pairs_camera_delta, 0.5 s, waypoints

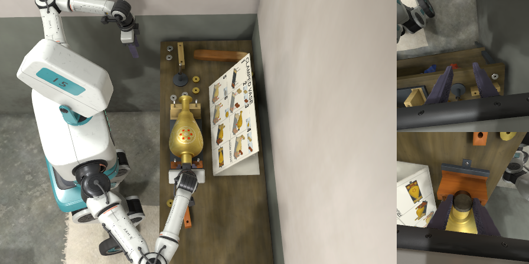R -47 141 1744, -3 -13 99, -100 2 -3, 45. L -270 -355 1906, 8 41 91, -3 -91 41, 46. Base. Camera 1769, 2 -41 -91

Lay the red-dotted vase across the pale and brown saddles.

R: position x=-1 y=+9 z=+14 grip=-10 | L: position x=+0 y=+0 z=+0 | base forward=+0 left=+0 turn_left=+0.0
